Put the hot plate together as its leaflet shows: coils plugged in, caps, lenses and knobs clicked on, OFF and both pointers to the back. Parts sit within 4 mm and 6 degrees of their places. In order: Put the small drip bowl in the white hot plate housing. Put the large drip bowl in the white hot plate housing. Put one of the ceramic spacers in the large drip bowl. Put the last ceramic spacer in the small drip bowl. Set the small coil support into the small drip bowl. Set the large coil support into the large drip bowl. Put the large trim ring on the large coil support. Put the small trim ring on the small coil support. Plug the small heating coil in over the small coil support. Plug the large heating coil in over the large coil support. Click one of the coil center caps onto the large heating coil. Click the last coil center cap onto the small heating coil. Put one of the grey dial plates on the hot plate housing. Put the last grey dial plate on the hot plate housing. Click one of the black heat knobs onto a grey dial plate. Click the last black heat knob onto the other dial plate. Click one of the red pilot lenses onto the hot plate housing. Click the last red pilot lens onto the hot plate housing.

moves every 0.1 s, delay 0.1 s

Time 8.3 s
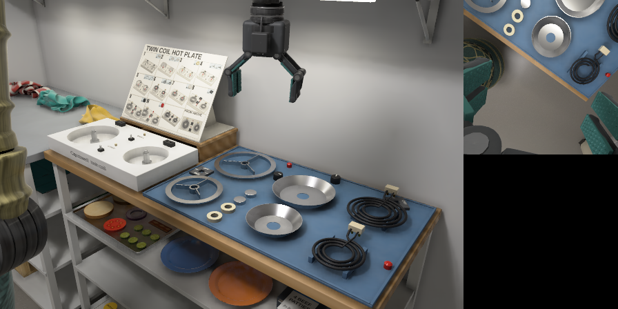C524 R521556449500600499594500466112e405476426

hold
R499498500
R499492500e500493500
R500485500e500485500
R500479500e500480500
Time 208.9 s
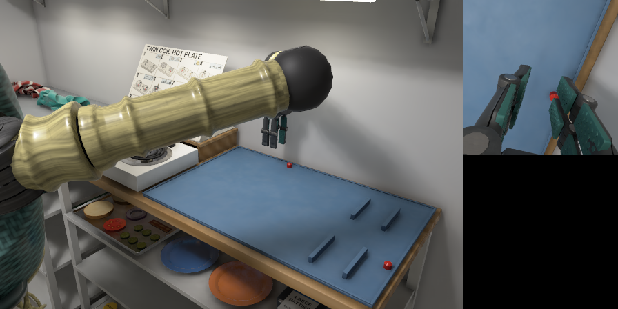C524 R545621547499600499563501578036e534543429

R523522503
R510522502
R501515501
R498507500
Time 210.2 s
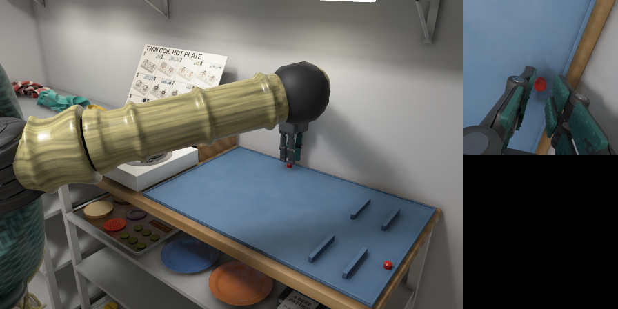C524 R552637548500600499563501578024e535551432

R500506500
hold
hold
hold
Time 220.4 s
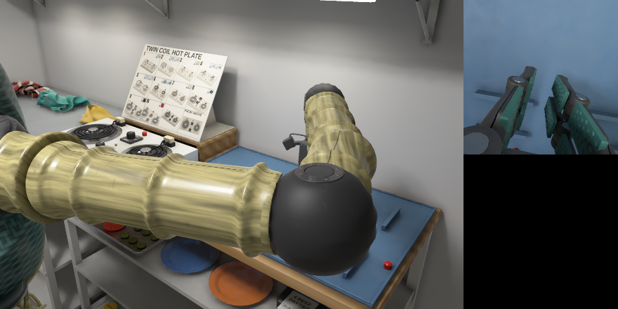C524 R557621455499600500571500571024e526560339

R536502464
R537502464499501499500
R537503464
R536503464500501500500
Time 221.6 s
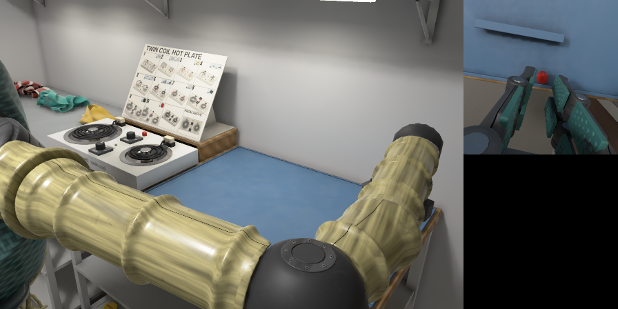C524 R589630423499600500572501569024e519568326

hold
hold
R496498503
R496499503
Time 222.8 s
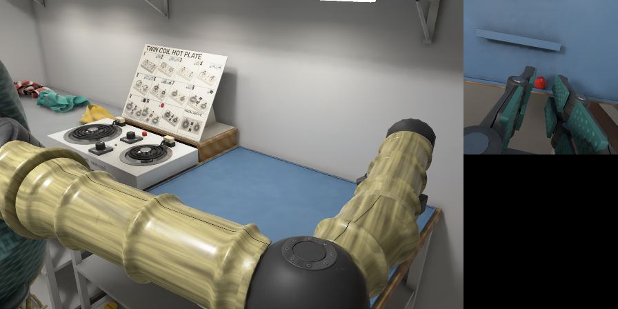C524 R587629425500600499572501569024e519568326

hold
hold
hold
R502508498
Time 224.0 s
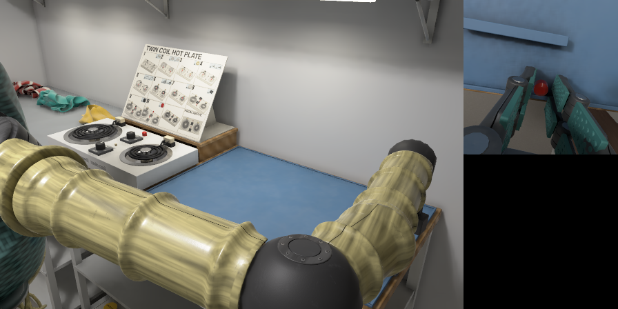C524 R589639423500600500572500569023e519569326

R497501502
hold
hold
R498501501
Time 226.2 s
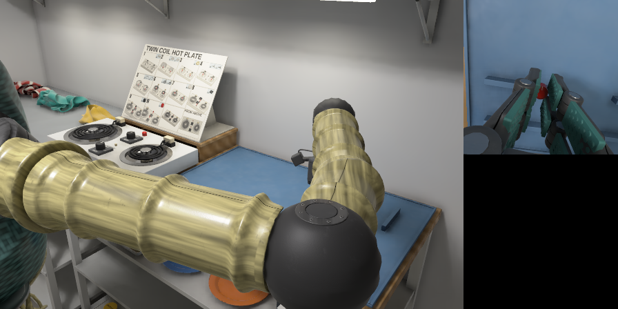C524 R552625452501600499572500569012e524561336

R460499530
R461498529
R462498529
R462499529
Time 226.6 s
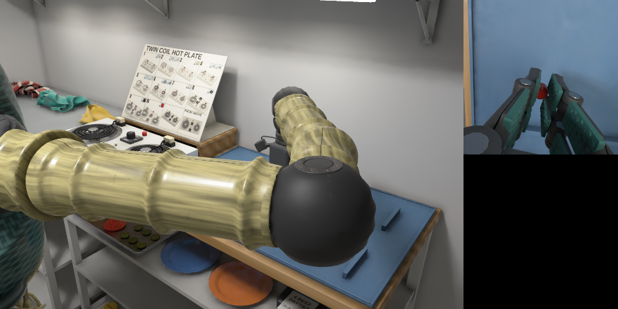C524 R533624466501600499572500569012e529556346

R459497532
R456495533e511486536
R456495533500500500500
R457496533
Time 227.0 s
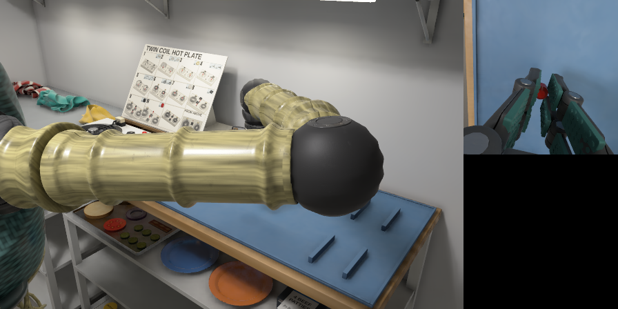C524 R515622480501600499572500569012e534548362

R458497532
R459497531e506486544
R458496532e504487547
R457496533e502485549
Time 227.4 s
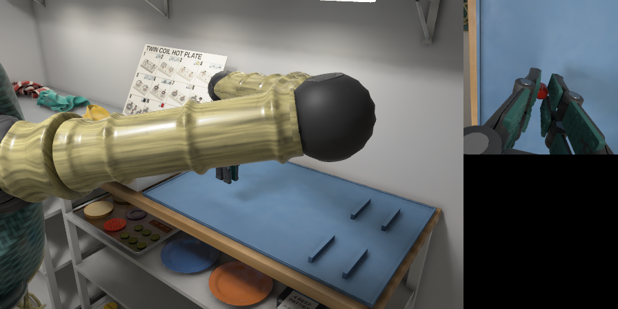C524 R497621494500600499572500569012e536541383

R457495533e500484551
R458495532e497485551
R458496533e495486552
R458496532e493488552
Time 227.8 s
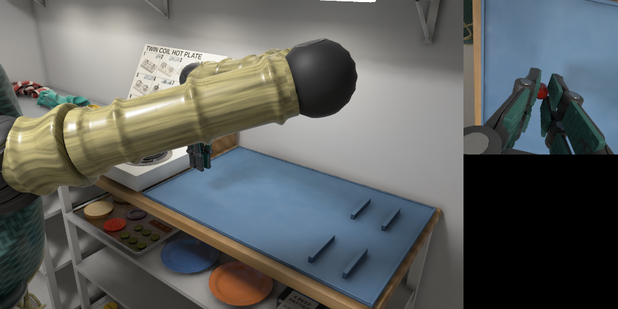C524 R478619508501600499572500569012e535533407

R458496532e490488552
R458497532e488489551
R458496533e485490552
R458495532e483491550
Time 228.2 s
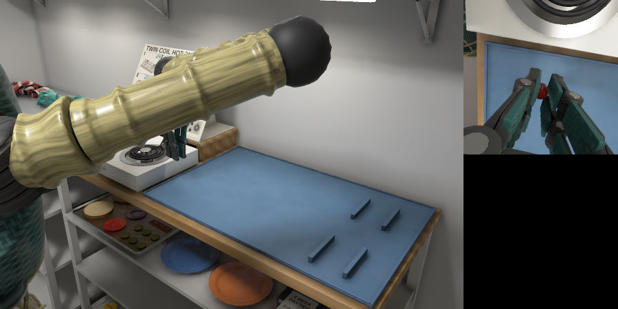C524 R457617524500600499572500569012e530528431

R458496532e481493550
R458496532e479494549
R458496532e477494547
R458496532e475494545
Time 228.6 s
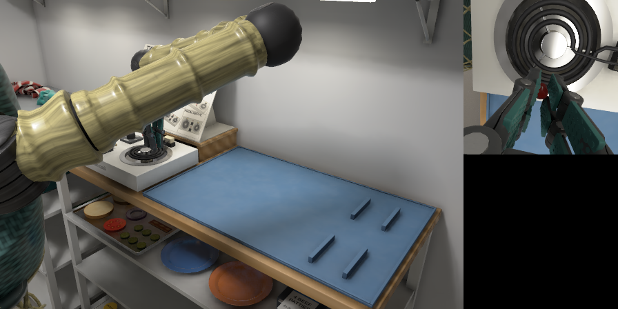C524 R438615539500600499572500569012e520525453

R458496532e473495544
R458496532e472498543
R458496532e470499542
R459496531e469499539
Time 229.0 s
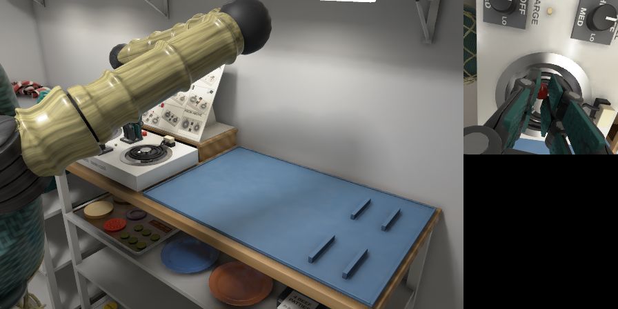C524 R422614551500600499572500569012e507523473

R462502529e470502536
R468512524e475507531
R479519516e483511523
R492521507e493512512
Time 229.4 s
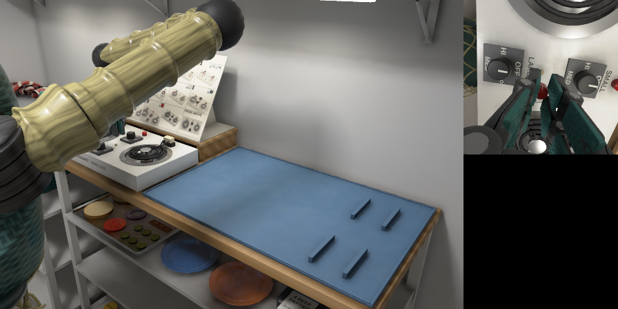C524 R407619562501600499572500569012e495526487

R499516502e500509504
Re501504501
hold
hold
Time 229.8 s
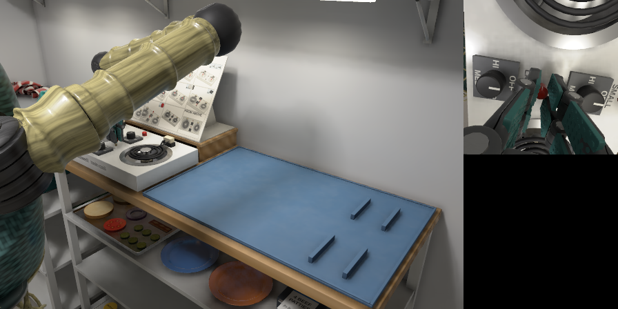C524 R407622562500600500572500569012e495528488

hold
hold
R501501499
R502501499
R503501498
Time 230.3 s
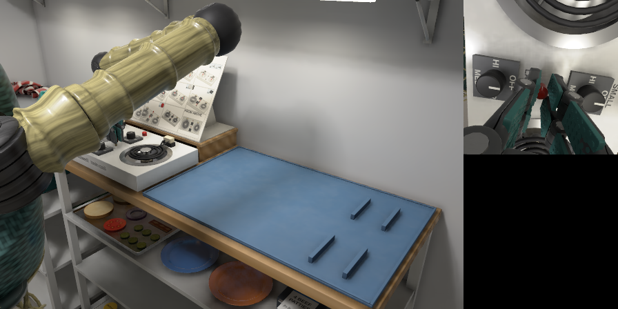C524 R408623562500600500572500569012e495528488

R502501498
R501500499
hold
hold
hold
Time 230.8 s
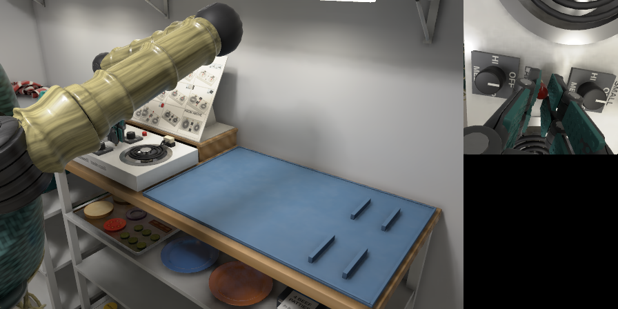C524 R409623561500600500572500569012e496528487

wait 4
R498502500501500499500
R496504500502500499500
R497505500502500500500
R499506500
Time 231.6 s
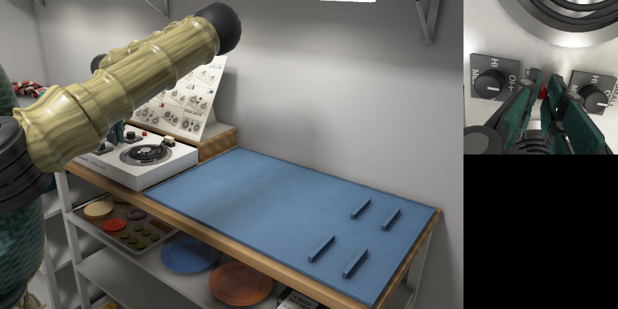C524 R407625561501600502572498569012e495528488

R500507500
R500508500e501507502
hold
hold
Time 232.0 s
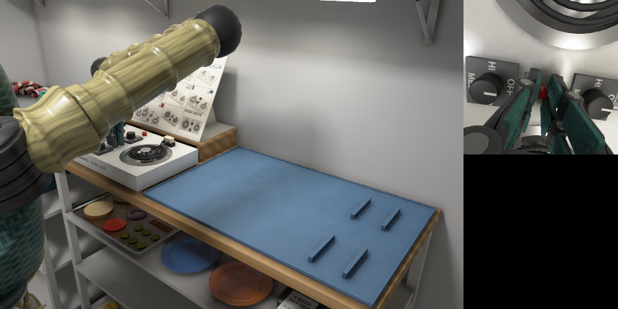C524 R407626562501600502572498569012e496529488

R500502500
R500500500
R500499500
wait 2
R500499500500500500514
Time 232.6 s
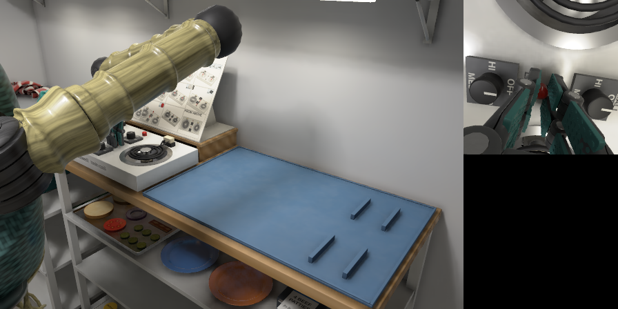C524 R407626562500600502572498569012e496529488

R500499500500500500511
hold
hold
R500494500
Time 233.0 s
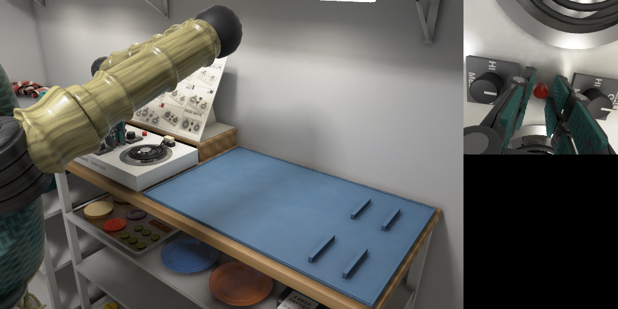C524 R408626562500600502572498569023e496529488

R500484500
R499472499e500487494
R497463497e500482491
R495458494e499479490
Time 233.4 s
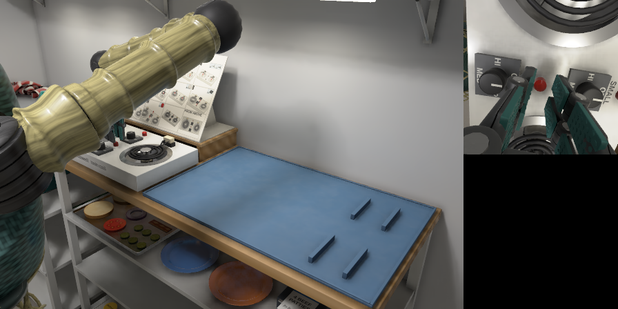C524 R407617561500600502572498569023e496523485

R491456489e497477489
R488458486e496477489
R486461484e495478490
R487467484e496481492
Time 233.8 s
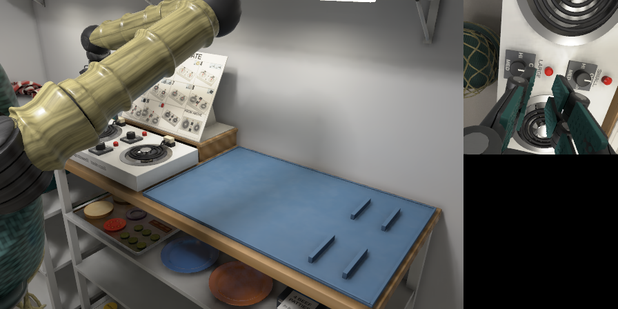C524 R403598556500600503572498569023e494513480

R490476488e497486494
R494486493e497492497
Re498497499
R500499500
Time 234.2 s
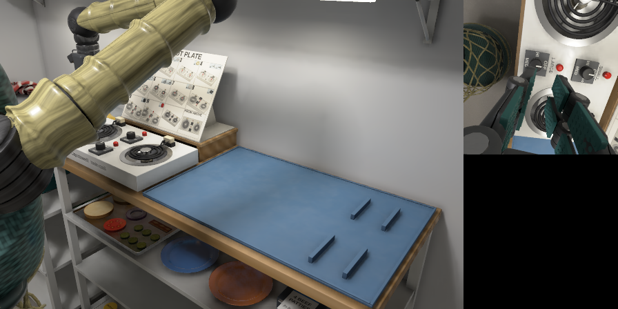C524 R399588552501600502572498569023e493508478

R500500500500500500500
hold
hold
hold
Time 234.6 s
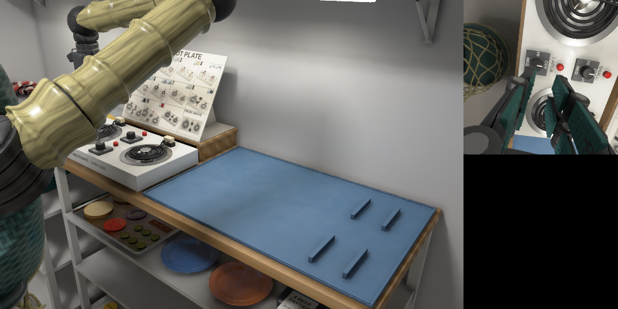C524 R399588552501600502572498569023e493508478

hold
hold
hold
hold
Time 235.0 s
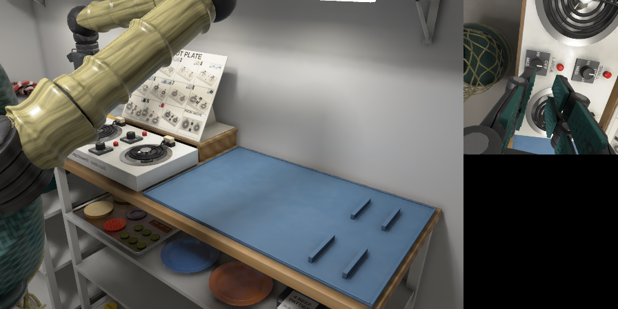C524 R400589552501600502572498569023e493508478

hold
hold
hold
hold
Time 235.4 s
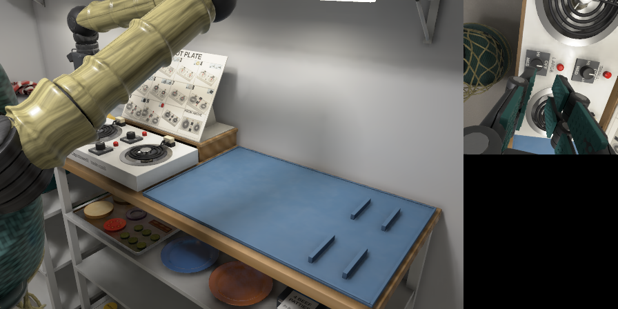C524 R400589552501600502572498569023e493508478

done
